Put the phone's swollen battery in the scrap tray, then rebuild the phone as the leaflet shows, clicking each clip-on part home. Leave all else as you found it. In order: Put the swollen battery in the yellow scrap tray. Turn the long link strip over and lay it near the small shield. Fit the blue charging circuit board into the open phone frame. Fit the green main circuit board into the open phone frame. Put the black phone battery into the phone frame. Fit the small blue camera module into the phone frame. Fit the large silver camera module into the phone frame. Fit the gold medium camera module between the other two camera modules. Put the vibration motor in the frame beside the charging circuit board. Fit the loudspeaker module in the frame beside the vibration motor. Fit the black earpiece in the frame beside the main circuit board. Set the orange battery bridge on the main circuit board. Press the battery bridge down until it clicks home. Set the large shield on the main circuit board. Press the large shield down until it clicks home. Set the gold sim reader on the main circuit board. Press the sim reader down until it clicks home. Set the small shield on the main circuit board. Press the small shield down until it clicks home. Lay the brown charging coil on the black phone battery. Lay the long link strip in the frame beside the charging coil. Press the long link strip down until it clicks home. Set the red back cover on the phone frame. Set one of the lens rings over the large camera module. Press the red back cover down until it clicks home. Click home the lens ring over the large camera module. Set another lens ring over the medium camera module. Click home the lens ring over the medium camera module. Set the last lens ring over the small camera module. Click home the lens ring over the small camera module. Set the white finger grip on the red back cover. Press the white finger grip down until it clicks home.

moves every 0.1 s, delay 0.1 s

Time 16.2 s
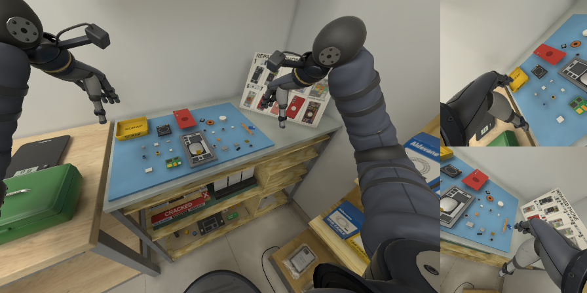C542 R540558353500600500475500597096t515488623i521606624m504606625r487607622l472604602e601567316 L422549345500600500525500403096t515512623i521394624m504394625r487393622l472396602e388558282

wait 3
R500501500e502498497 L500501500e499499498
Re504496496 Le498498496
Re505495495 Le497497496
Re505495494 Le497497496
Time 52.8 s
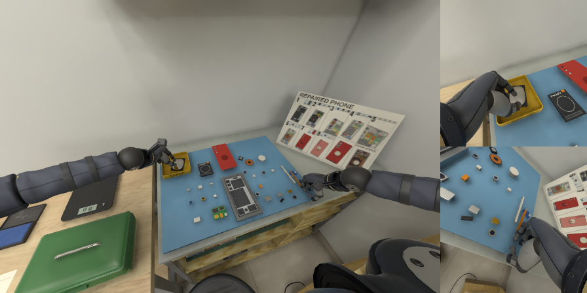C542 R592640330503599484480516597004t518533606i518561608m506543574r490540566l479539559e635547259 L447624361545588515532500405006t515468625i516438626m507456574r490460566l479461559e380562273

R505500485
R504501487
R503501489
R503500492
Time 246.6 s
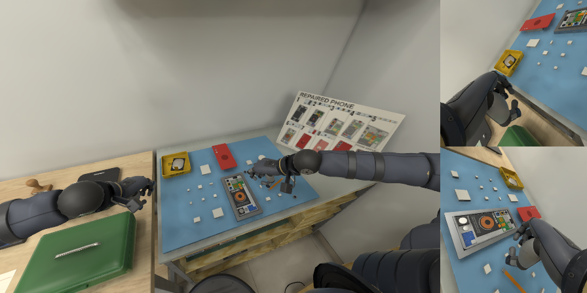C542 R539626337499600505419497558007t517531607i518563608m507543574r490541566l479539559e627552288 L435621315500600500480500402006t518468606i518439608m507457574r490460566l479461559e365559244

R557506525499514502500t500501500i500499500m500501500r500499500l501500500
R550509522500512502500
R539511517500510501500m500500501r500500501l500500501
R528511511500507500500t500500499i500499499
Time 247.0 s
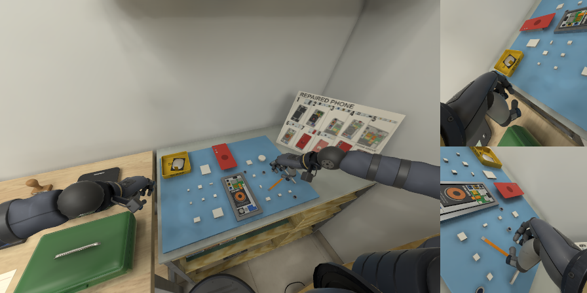C542 R563629348497600504432495574006t517531607i518561608m507544574r490540566l479539559e633555273 L435621315500600500480500402006t518468606i518439608m507457574r490460566l479461559e365559244

R515508506500504500500t501501498i501497498m500500498r500501498l500500498
R507506503500503500500t500500499i500499499m499500500r499500500l501500500
Rt500503499i500498499m500500498r500500498l500500498
Rt500502500m500500497r500500497l500500498
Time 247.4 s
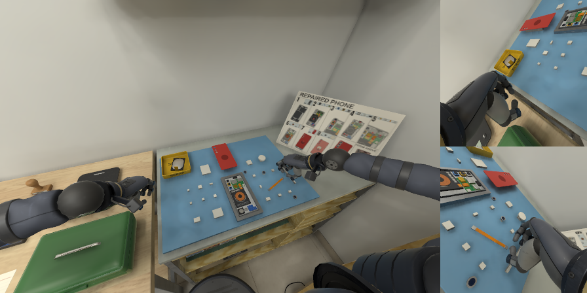C542 R572633351496600504439494579004t518532605i519559607m506544573r490541565l479539558e633555272 L435621315500600500480500402006t518468606i518439608m507457574r490460566l479461559e365559244

R499500500t500501501i500502501m500500501r500500501l500500501
Rr500500502
R500501500t500499501m500500502r500500502
R500506501m500500501r500500501
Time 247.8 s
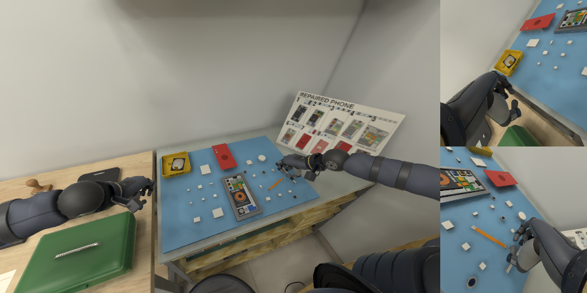C542 R572633351497600504439494579003t518534606i518560607m506543574r490540565l479539559e633555272 L435621315500600500480500402006t518468606i518439608m507457574r490460566l479461559e365559244

R500512501501499500500
R500515501
R500515501
R500511501
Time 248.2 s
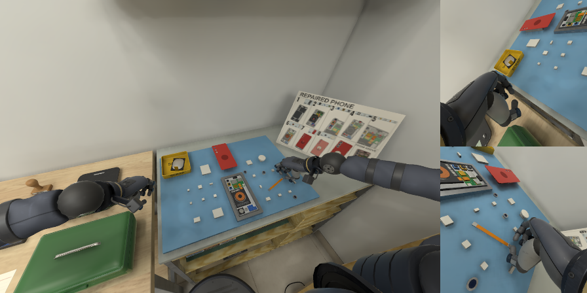C542 R572638352497600505438494578004t518533606i518561607m506543574r490540566l479539560e632555274 L435621315500600500480500402006t518468606i518439608m507457574r490460566l479461559e365559244

R500506500
hold
R500501500
Rt500504500i500496500
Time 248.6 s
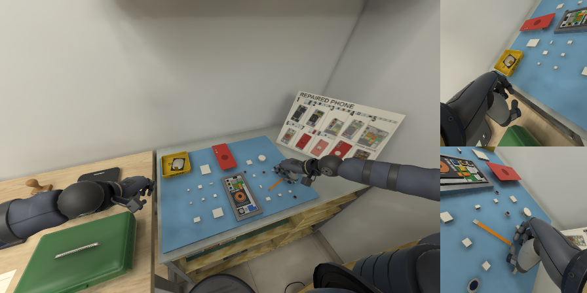C542 R572640352496600505438494578004t518533606i518561607m506543574r490540566l479539560e632555276 L435621315500600500480500402006t518468606i518439608m507457574r490460566l479461559e365559244

R500500500t500505500
Ri500495500
Ri501495500
Rt500497500i500499500
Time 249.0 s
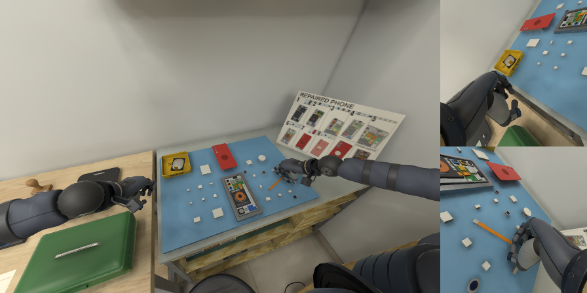C542 R572640352497600505438494578000t518537607i518557608m506543574r490540566l479539560e632555276 L435621315500600500480500402006t518468606i518439608m507457574r490460566l479461559e365559244

Rt500500498i500498498m500500499r500500499l500500499
Rt500502497i500497497m500500497r500500497l501500497
Rt501504498i501496498
Ri501495498m500500497r500500497
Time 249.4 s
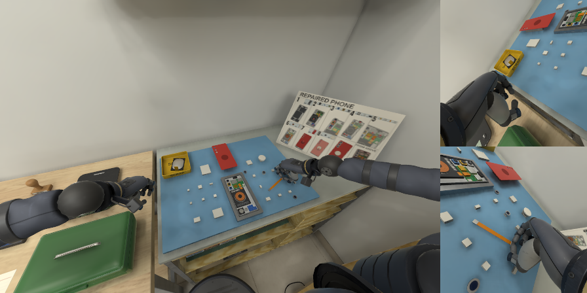C542 R572640352497600505438494578000t517536606i519556607m506543572r490540564l479539558e632555276 L435621315500600500480500402006t518468606i518439608m507457574r490460566l479461559e365559244

R500496500m500500497r500500497l501501497
R500493499m500500497
R500489499m500500497r500500497
R500486499t500505497m500500497r500501497l500500498
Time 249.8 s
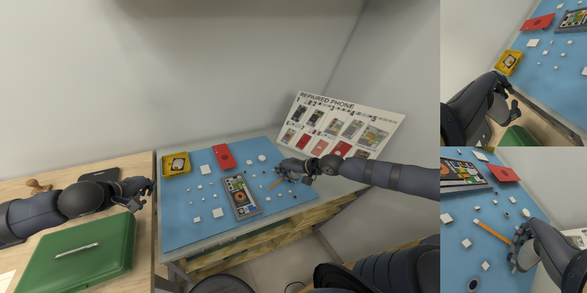C542 R572639352497600505438494578000t518535606i519555607m506543569r490540561l479540555e632555275 L435621315500600500480500402006t518468606i518439608m507457574r490460566l479461559e365559244

R500486499
R501488500m500500497r500501497l500500498
R501492500
R500495500
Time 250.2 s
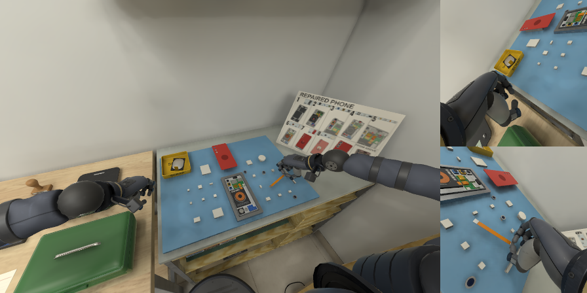C542 R572633352497600505438494578000t518535606i519555607m506544566r490541558l479540553e633555272 L435621315500600500480500402006t518468606i518439608m507457574r490460566l479461559e365559244

Rm500501498r499501499l500501499
hold
hold
R500493500m500501499r500501499l500501499
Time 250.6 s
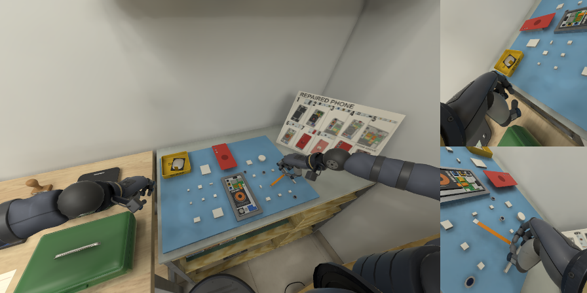C542 R572632352497600505438494578000t518535606i519555607m507544563r490542557l478541552e633555272 L435621315500600500480500402006t518468606i518439608m507457574r490460566l479461559e365559244

R497486499500498501500
R485486497499489501500
R472491494499479500500
R462495493499472500500
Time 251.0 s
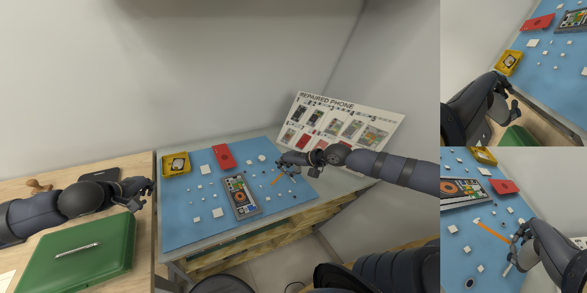C542 R567627351495600504430494571000t518535606i519555607m506545562r490543556l478542551e633555272 L435620315500600500480500402006t518468606i518439608m507457574r490460566l479461559e365559244

R457498492498469500500
R455499492498468500500
R455501491498467500500
R454503491498467500500
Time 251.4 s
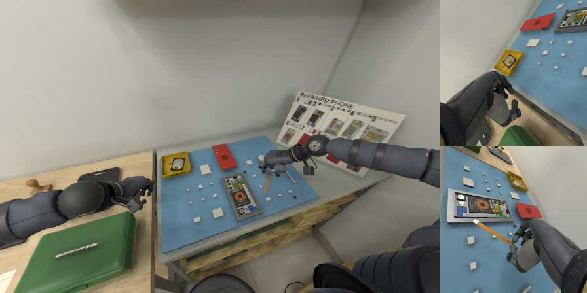C542 R549627347495600499406495532000t518535606i519555607m506545562r490543556l478542551e628553286 L435621315500600500480500402006t518468606i518439608m507457574r490460566l479461559e365559244

R455506491498468500500
R459507492499470500500e469501541
R465509493499474500500
R473509495500479500500
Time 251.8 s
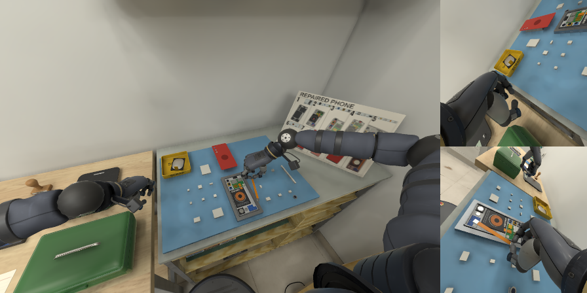C542 R531629343497600495401496487000t518535606i519555607m506545562r490543556l478542551e616554304 L435620315500600500480500402006t518468606i518439608m507457574r490460566l479461559e365559244

R482510496500485500500
R490507498500491500500
R496505499500495500500
hold
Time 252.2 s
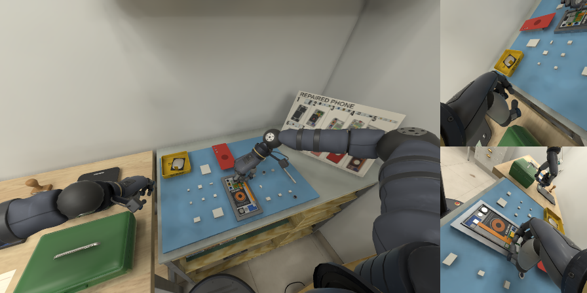C542 R524632341498600494405496468000t518535606i519555607m506545562r490543556l478542551e606556313 L435620315500600500480500402006t518468606i518439608m507457574r490460566l479461559e365559244

hold
hold
R501503499501500499500
R501506499503501498500
R501507499
